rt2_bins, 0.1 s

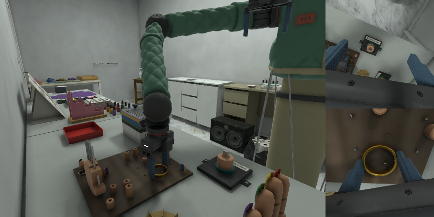R 807 -307 828, 0 0 -100, -100 -7 0, 60. L 441 -134 1262, 0 0 -100, 0 100 0, 110. Base. Camera 1161 32 1167, -72 -64 -27, -66 75 -2

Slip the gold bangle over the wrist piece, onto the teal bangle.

0 121 134 139 128 128 128 140 128 128 128 128 128 128 0 128 128 128
